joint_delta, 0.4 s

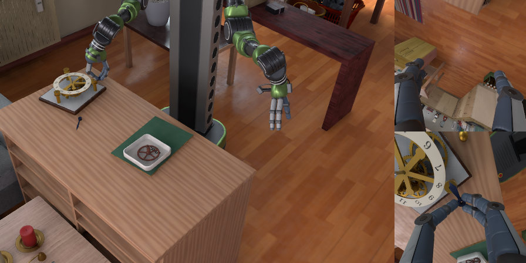R joints -14 -4 104 -29 -73 -130, 482 -171 908, -1 1 -100, -83 56 1, 5, tips 0 -12 145, 12 11 146, -12 10 146. L joints 41 35 74 -29 -110 -44, 532 685 1057, 33 34 -88, -94 6 -33, 126, tips 0 75 145, 12 -74 147, -12 -74 147. Torso joints 746. Base. Camera 1761 930 2073, -67 -32 -67, -46 89 4

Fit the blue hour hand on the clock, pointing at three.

R648545478603564298495t500506497i500494498m500495498 B500500500
